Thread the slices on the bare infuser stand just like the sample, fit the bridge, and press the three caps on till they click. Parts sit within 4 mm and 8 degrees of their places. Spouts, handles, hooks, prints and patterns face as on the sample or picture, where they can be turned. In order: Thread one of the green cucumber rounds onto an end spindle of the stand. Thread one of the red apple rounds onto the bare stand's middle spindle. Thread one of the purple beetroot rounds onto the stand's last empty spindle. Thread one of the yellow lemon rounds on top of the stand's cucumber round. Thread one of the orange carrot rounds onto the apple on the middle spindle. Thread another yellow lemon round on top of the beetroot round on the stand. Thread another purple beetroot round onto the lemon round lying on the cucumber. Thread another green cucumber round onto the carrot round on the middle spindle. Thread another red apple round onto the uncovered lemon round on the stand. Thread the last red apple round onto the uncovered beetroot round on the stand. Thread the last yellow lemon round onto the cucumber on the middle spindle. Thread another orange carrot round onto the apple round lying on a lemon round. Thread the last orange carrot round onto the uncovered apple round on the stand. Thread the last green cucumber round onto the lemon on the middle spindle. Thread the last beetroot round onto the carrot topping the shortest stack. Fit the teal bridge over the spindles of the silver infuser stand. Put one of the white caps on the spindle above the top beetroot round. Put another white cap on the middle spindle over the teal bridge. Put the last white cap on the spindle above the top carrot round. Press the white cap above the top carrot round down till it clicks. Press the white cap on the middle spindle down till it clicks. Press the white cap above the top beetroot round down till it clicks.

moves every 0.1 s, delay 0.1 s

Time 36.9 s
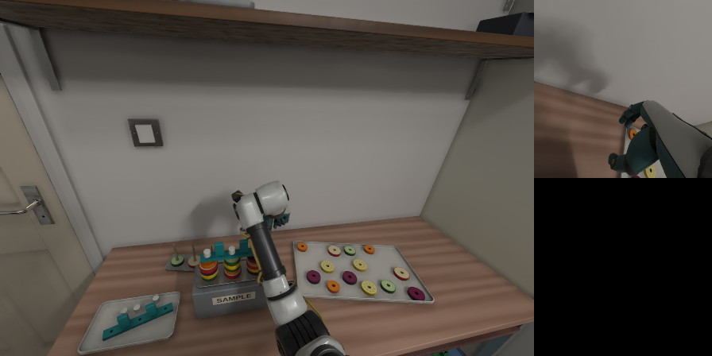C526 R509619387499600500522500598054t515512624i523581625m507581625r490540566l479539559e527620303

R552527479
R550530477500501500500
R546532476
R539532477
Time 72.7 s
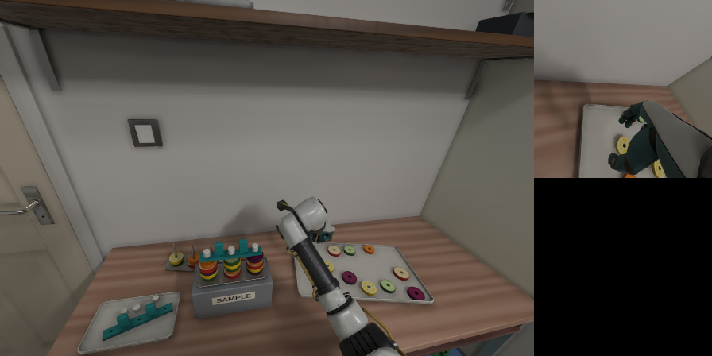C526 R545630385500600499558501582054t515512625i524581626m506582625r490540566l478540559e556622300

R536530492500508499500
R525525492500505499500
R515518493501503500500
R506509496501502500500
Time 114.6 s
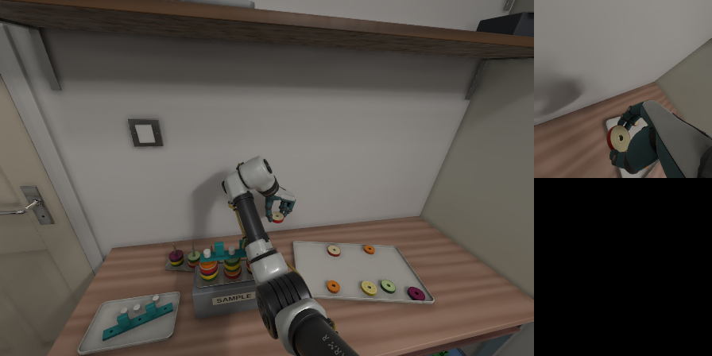C526 R511608395500600499576500565041t516518624i524574625m506574625r489542556l478542551e513602314

R437504488
R439509487500499500500
R440512485
R440517483500499500500
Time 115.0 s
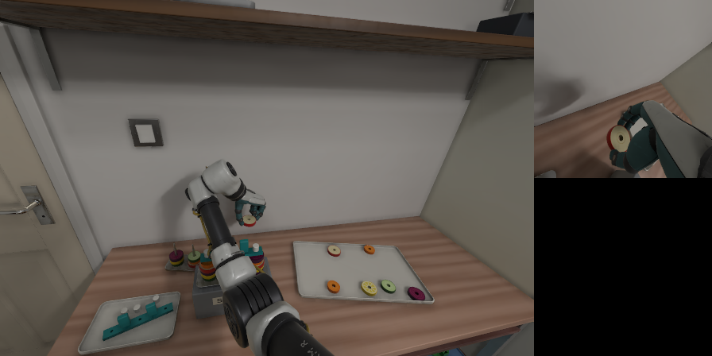C526 R490610392500600500575500566041t516518624i524574625m506574625r489542556l478542551e498598309

R442520483
R448523483500499500500
R455523484
R468520487
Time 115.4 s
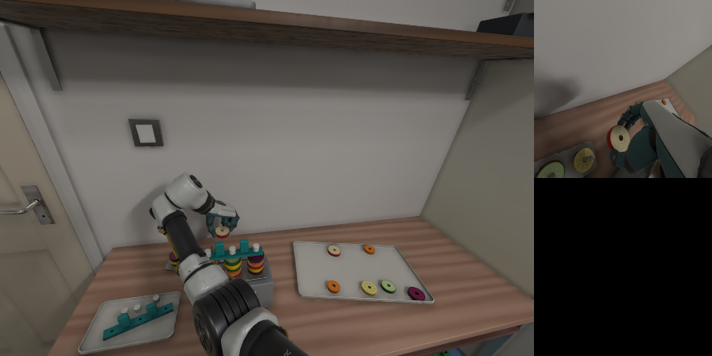C526 R466619385500600499574500567041t516518624i524574625m506574625r489542556l478542551e487594302

R480515491
R490507495
R496502497
hold
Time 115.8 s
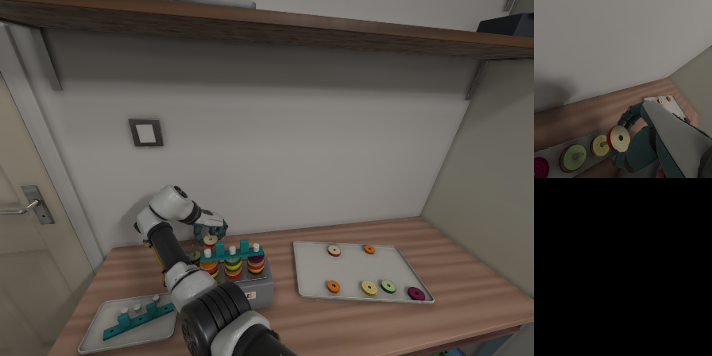C526 R459625383500600500574500567041t516518624i524574625m506574625r489542556l478542551e484593299

hold
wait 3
R501498499
hold
hold
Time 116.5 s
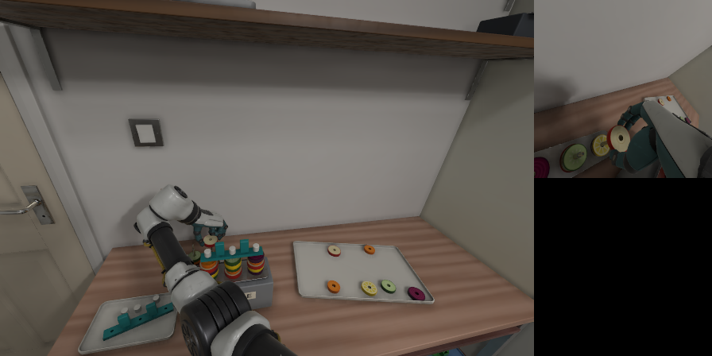C526 R459625383500600499574500568041t516518624i524574625m506574625r489542556l478542551e483593299

hold
R500504499
R499511499
R500516499
R500514499
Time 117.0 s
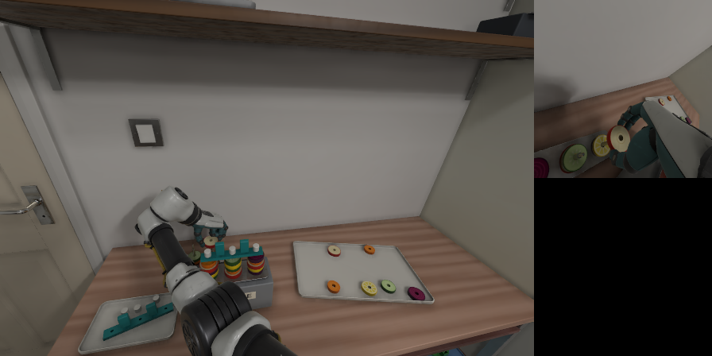C526 R459626383500600499574500568041t516518624i524574625m506574625r489542556l478542551e484593300

R500509499
hold
hold
R500497498
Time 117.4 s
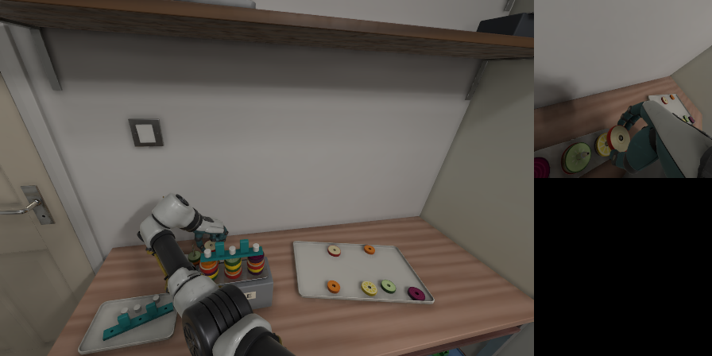C526 R459632383500600499574501568041t516518624i524574625m506574625r489542556l478542551e484595299

hold
hold
R500502498t501517497i499492499m500491498r500501500
R500506498t501518497i499491499
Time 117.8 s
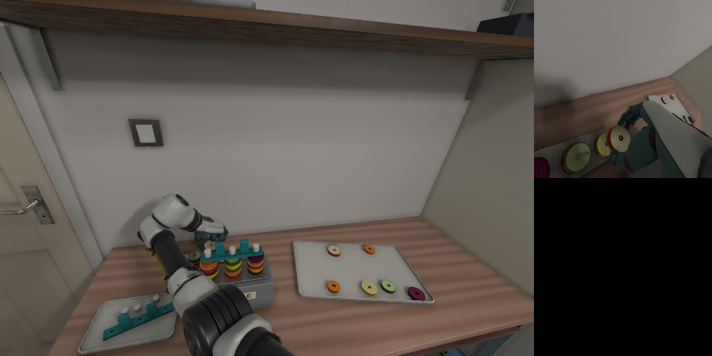C526 R459632383500600499574500568041t516518624i524574625m506574625r489542556l478542551e484595299

R500511498t501519497m500490498
R500514498m500490497
R500521498t501519496i499491498
R500526498
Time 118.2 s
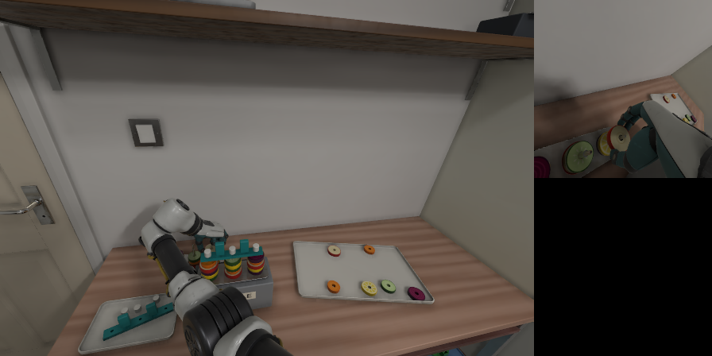C526 R459636383500600500574500567040t515519624i524573625m506573625r490543556l478542551e484596299

R500527498
R500522498
R500513498
hold
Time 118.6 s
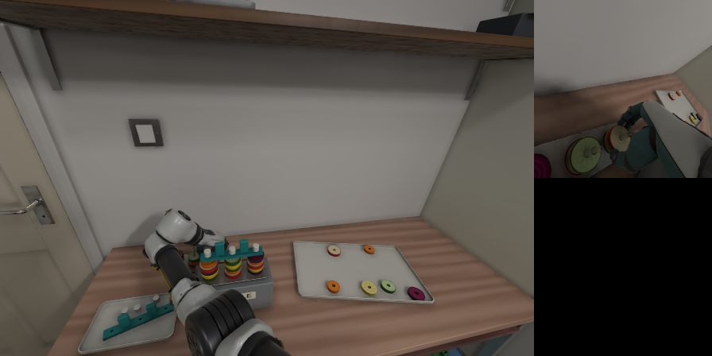C526 R459645383500600500574500567039t515519624i524573625m506573625r490543556l478542551e485597299

hold
R500500498t501514498i499494499m500493499
R500496498t500505500i500498500m500498500
Rt500499500i500501500m500501500
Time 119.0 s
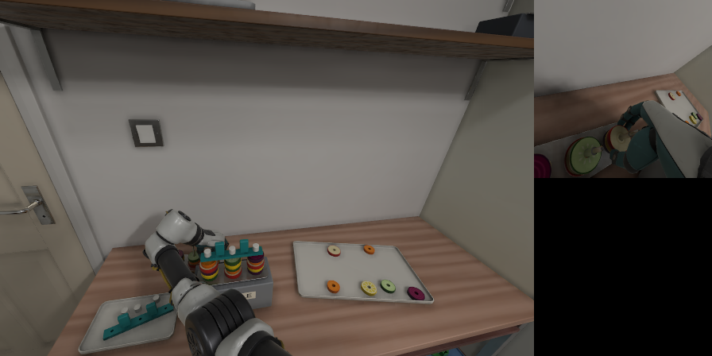C526 R459645383500600500574500567040t515518624i524573625m506573625r490543556l478542551e485597299

R499495498t500497500i500503500m500503500
R499489498t500495500i500505500m500505500
R500480498t500493500i500509500m500508500r500498504l501498504
R500467499t500495500m500507500r500499503l500499503
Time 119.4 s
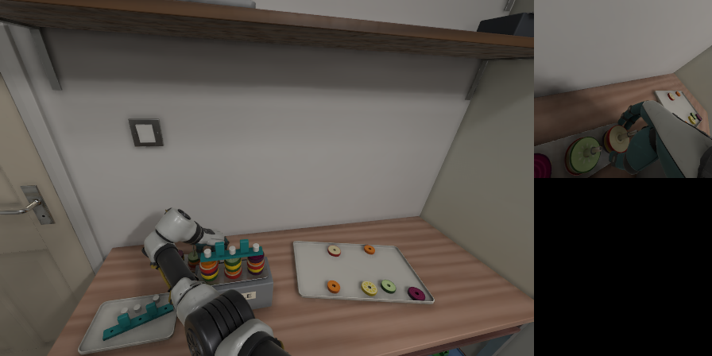C526 R459643383500600499574501568048t515514625i524577625m506578625r490543556l478542551e485597298

R501457499i500504500m500504500r500498507l501498506
R504448500r500500504
R511447501r500500504l500499502
R525454506500502500500r500500502l500500502
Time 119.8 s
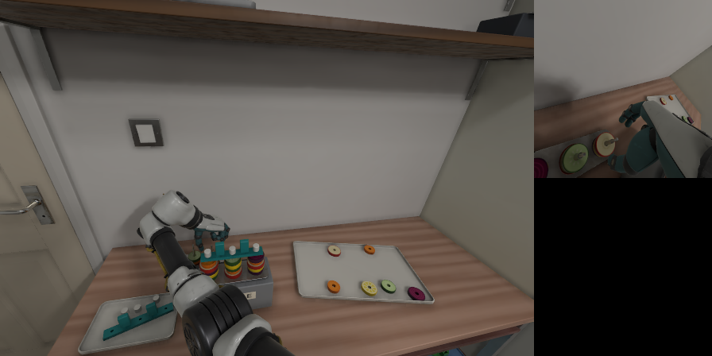C526 R459629383500600500574500568058t515510625i524583625m506583625r490541562l478540556e484595299

R540462511500503500500r500500502
R551472513
R555477513r500500502l501500502
R556482512r500499501
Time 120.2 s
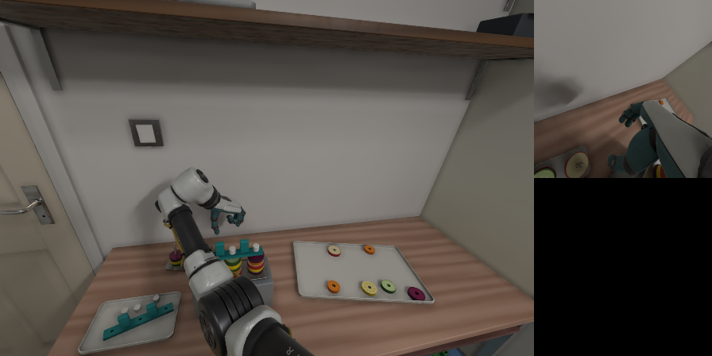C526 R475614387499600500575501566058t515510624i524583625m506583625r490541564l478539558e489595304

R557484512r500499501
R558488511
R559491511
R559496510
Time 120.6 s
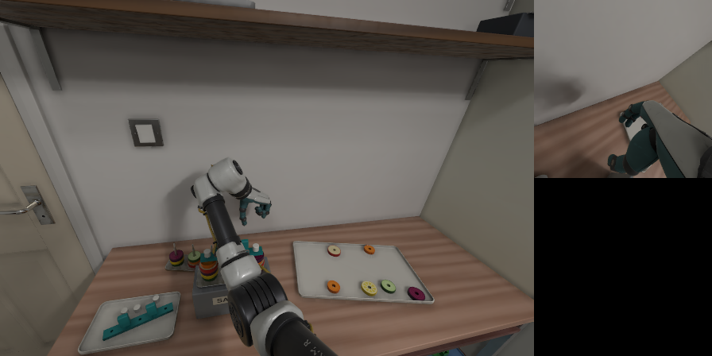C526 R497608392499600500575501566058t515510624i524583625m506583625r490540566l479539560e500599310

R559500509
R559504508500501500500
R558509507500502500500
R558514506500504500500
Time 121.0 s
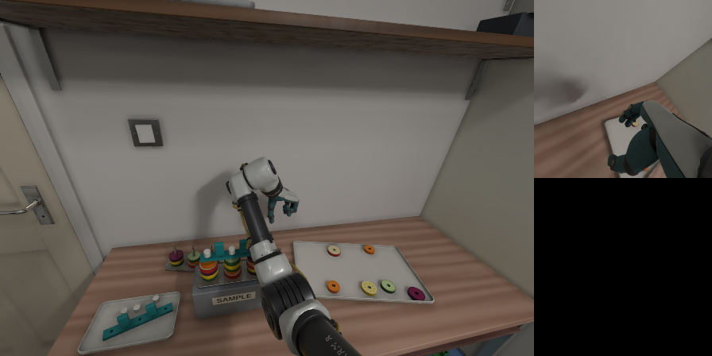C526 R519609396499600499576501565058t515510624i524583625m506583625r490540566l479539560e515603314

R556519505500506499500
R555523504500507499500
R552527503500507500500
R551530503501507500500
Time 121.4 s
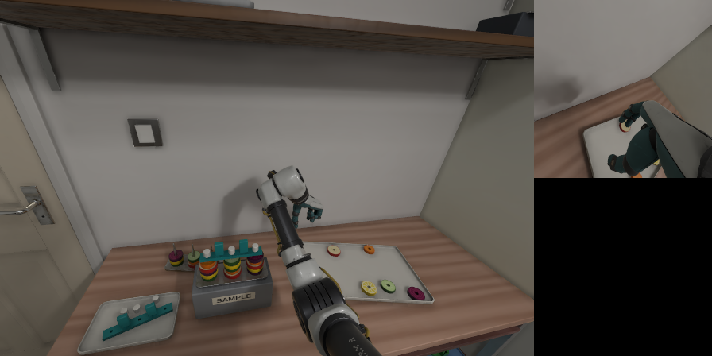C526 R540618399500600499580501560058t515510624i524583625m506583625r490540566l479539560e532608315

R550533502501507500500
R547535501501507499500
R545536501500507500500
R540536500500506500500
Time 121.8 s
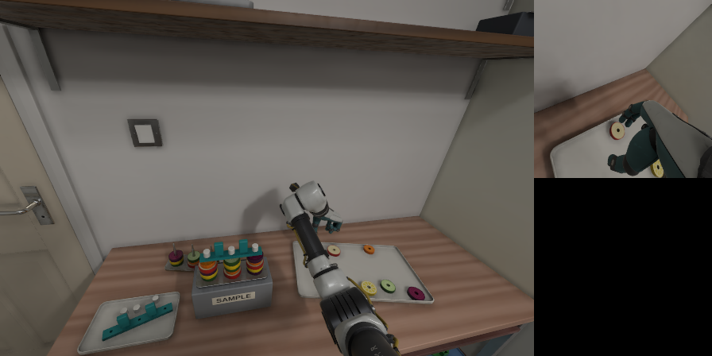C526 R557629400500600500585500553058t515510624i524583625m506583625r490540566l479539560e547611312

R534533500500505500500
R523526500
R515518501501502499500
R507508500
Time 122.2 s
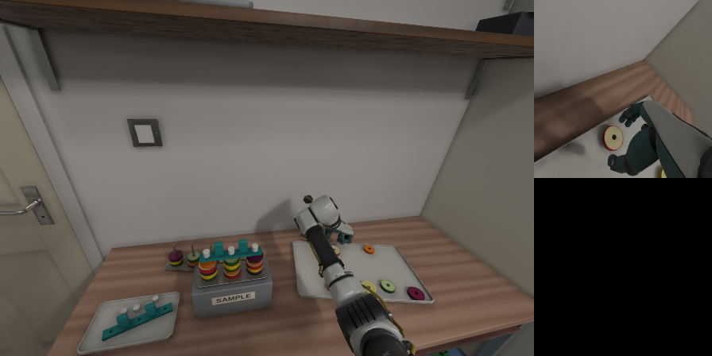C526 R571643401500600499588501547058t515510624i524583625m506583625r490540566l479539560e555613310

R502502499
R500498498500500500500
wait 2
R499502500
R498507500
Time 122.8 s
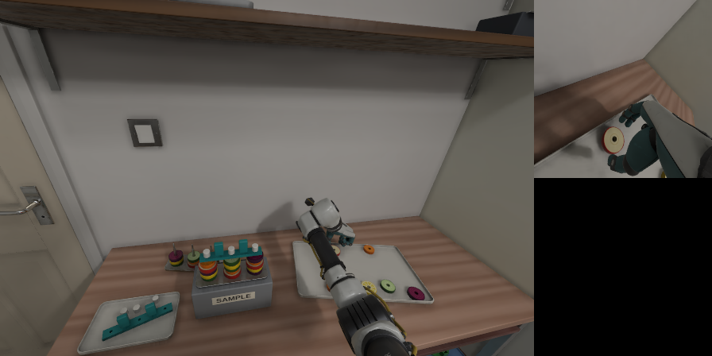C526 R572645401500600500588500547058t515510624i524583625m506583625r490540566l479539560e555613309

R498511500
R499511499
R500507499
hold
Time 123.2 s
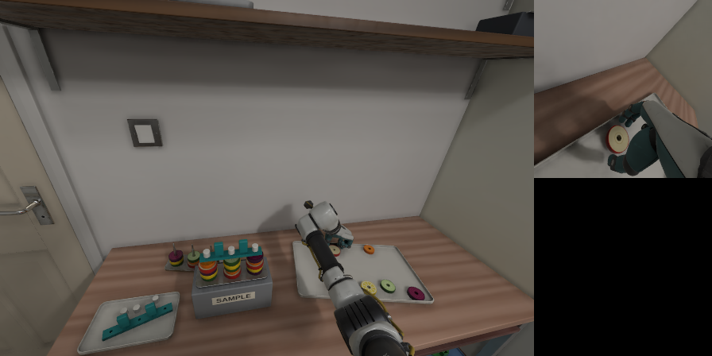C526 R572649401500600499588500547058t515510624i524583625m506583625r490540566l479539560e554614309

hold
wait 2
R500499498t500505500i500495500m500495500
R500500498
Ri500495500m500495500
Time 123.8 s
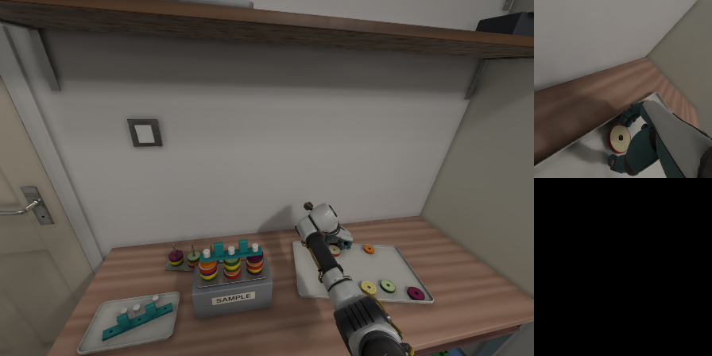C526 R572650401500600500588500547056t515511625i524582625m506582625r490540566l479539560e554614309

Rt500504500i500495500m500495500
Rt500504500i500495500m500495500
R499497499i500495500m500495500
R499490499t500499500i499495500m500501500
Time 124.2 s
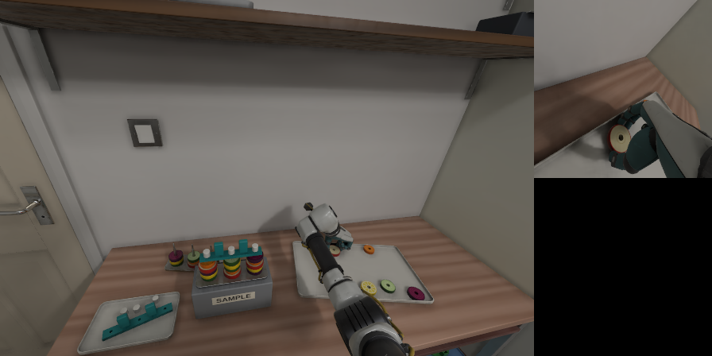C526 R572651401500600500588500547046t515515625i524577625m506577625r490540566l479539560e554614309

R498480498t500504500i499499500m500499500
R491466497500497500500t500509499i499498499m500497499r500500498l500500498
R480458496500493500500t501514498i500496499m500494499r500500497
R464458494500487500500l501500497
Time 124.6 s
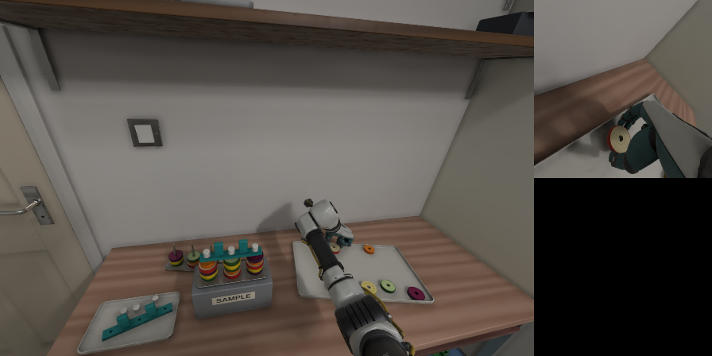C526 R571645401500600499588500547044t515516625i524575626m506576625r490540565l479539559e554613309

R452464492500483500500i500493499m500493498r500500497
R444469490500481500500t500511498r500500497l501501498
R442471489500481501500i499493499l501500498
R441472488500482501500r500500497l500500498
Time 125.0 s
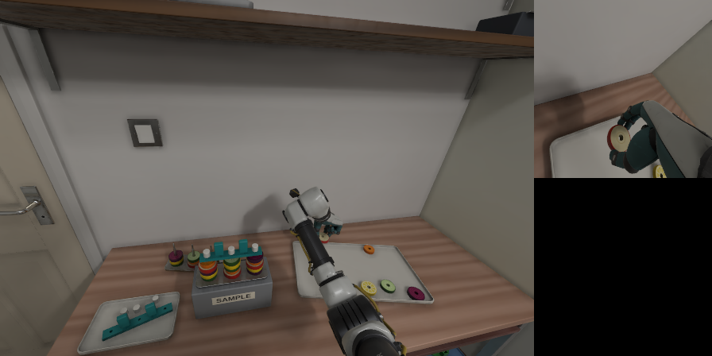C526 R555631399500600500577500564042t516518624i524574625m507575625r490540562l479540556e549614310

R441473488500482500500
R440474488500482500500r500501497l500500498
R440476489500482500500
R439477490500483501500r500501498l500501498
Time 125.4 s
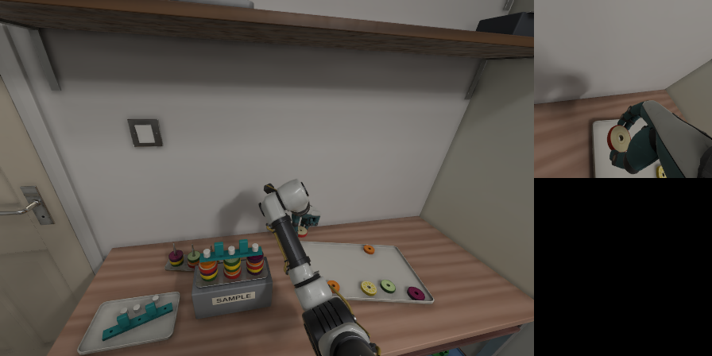C526 R532622395500600500560500580042t515517624i524573625m507575625r490540559l479540554e536616309

R438480492500483501500
R437483492500484500500
R436487493500483500500r500501499l500501499
R436490494500484500500
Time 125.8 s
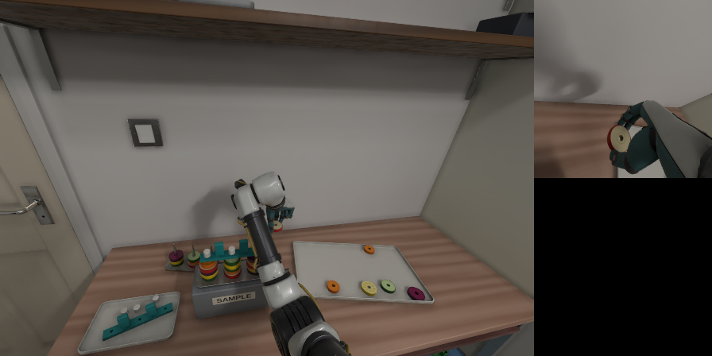C526 R509615392500600500541500591042t515517624i524573625m507575625r490541557l478541552e518613308

R437494495500484501500
R436498495500483501500r499501499
R436501495501483500500
R436504496501483500500
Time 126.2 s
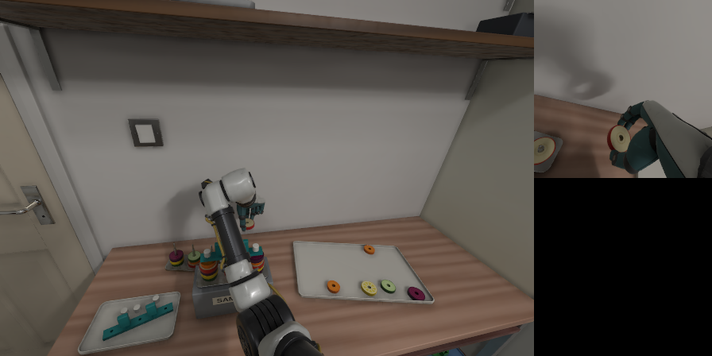C526 R485613390500600499520501598042t515517624i524573625m507575625r490542556l478541551e503609305

R436506495500483500500
R437508495500483501500
R437510494500483501500
R438512492501482501500
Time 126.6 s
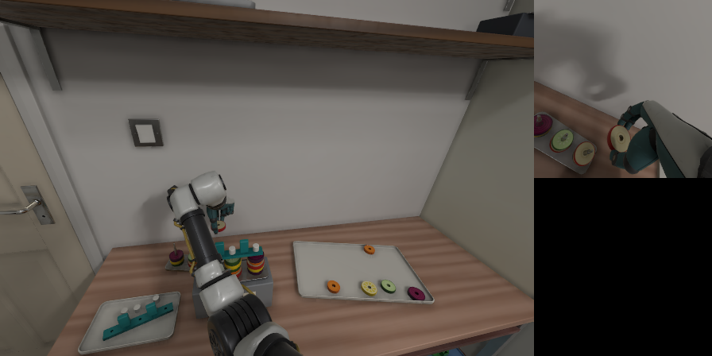C526 R461615389501600499497501600042t515517624i524573625m507575625r489543556l478541551e492603301

R438512491501481501500
R443513489501482501500
R450513489500484501500
R462512489500488501500
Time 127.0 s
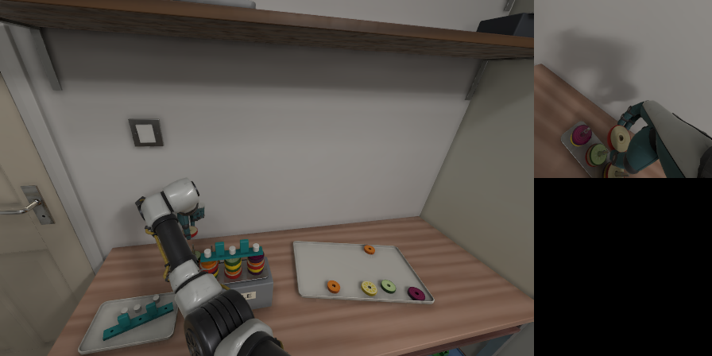C526 R438620386500600500474500597042t515517624i524573625m507575625r489543556l478541551e484596298

R476509492500491500500
R488504495
R496501497
hold
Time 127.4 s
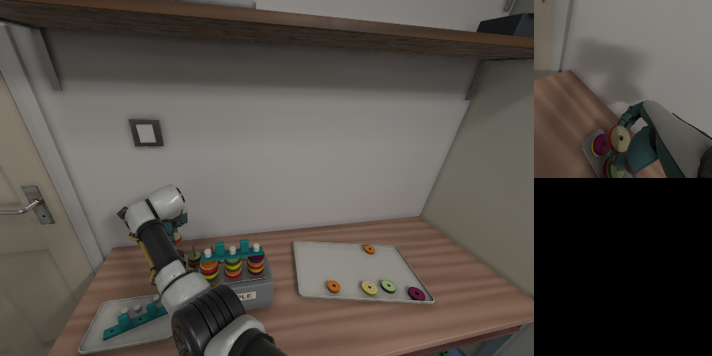C526 R427625383501600499461501592042t515517624i524573625m507575625r489543556l478541551e481592297

hold
R501505498
R501512498
R501517499
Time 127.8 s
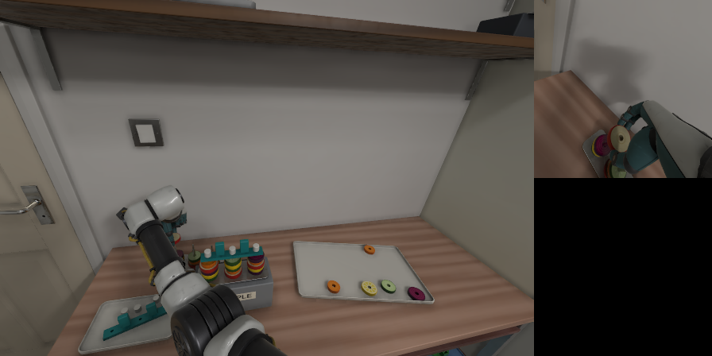C526 R427625383500600499461501592042t515517624i524573625m507575625r489543556l478541551e481593297

R500514499
R500508499
hold
hold
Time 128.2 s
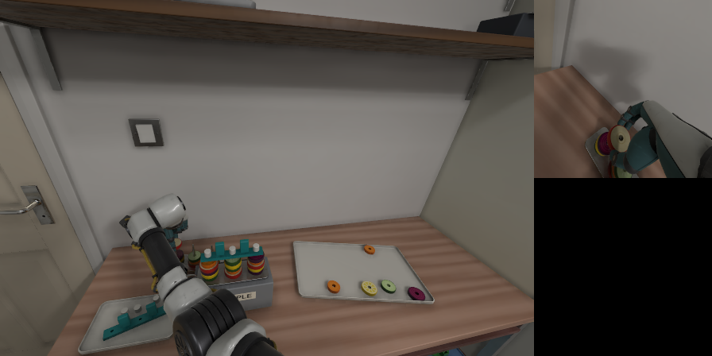C526 R427631383500600499462501592042t515517624i524573625m507575625r489543556l478541551e482595296

hold
R500501498t502517497i499492499m499492498
R500505498t502519497i499491499m499491498
R500509498i499490498m499490498
R500511499t502519496
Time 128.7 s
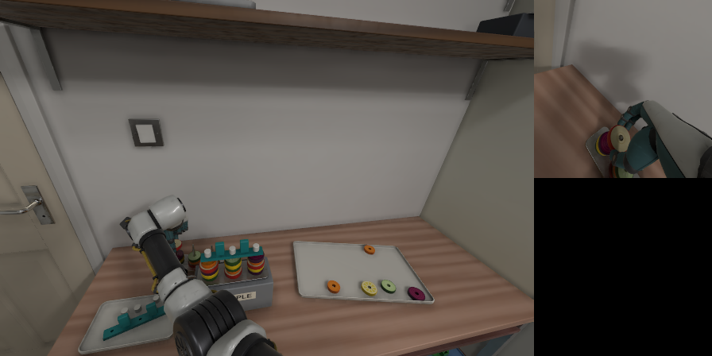C526 R427633383500600499462501592041t515518624i524573625m506574625r489543556l478541551e482595296

R500515499t501519496
R500520498
R500521498
R500518498
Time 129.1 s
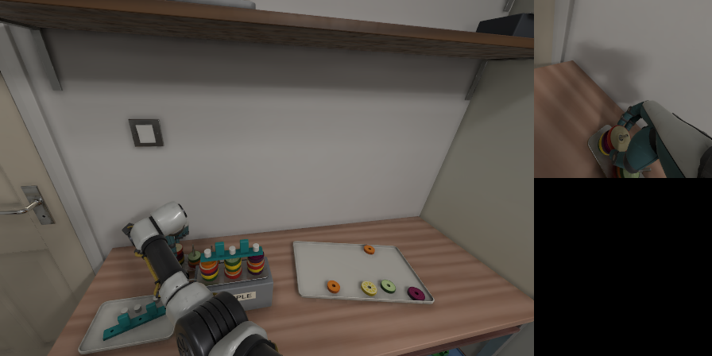C526 R427638384500600500462500592040t516518624i524573625m506573625r489543556l478541551e482596296

R499510498
hold
R500503497
hold
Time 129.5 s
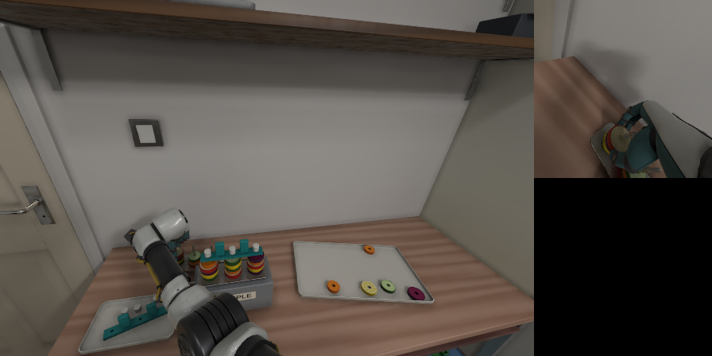C526 R427642384500600500462500592040t515518624i524572625m505573625r489543556l478541551e483596297

hold
hold
R500500497t500510498i500496499m500496499
R500496497t500499500i500499500m500499500
Rt500498500i500502500m500502500
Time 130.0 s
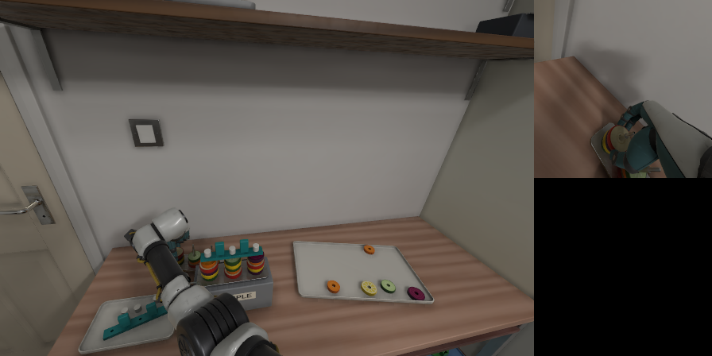C526 R427642384500600500462500592041t515518624i524573625m505574625r489543556l478541551e483597296

R499495498t500496500i500504500m500504500
R499488498t500495500i500508500m500507500r500499502l500500501
R499479498t500495500m501507500r501497503l500499504
R500465499t500498500m501504500r500498506l500499503
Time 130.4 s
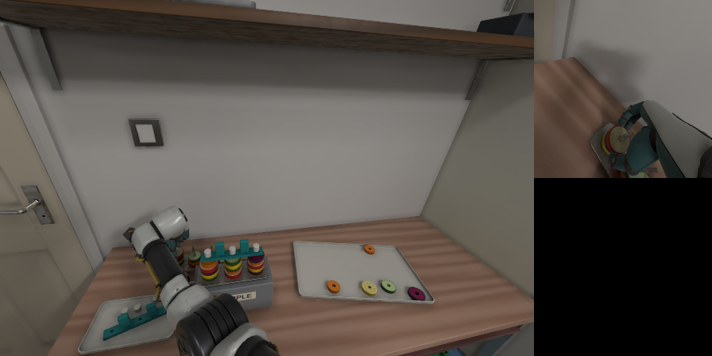C526 R427640383500600499462501592051t515513624i524579625m505579625r490542557l478541552e483597296

R502456499500499500500i500501500r500499504l501498505
R512451502500496500500t500501500r500500503l501500503
R525457505500493500500t500501500r500500502
R542469509500488500500r500500502l500500502
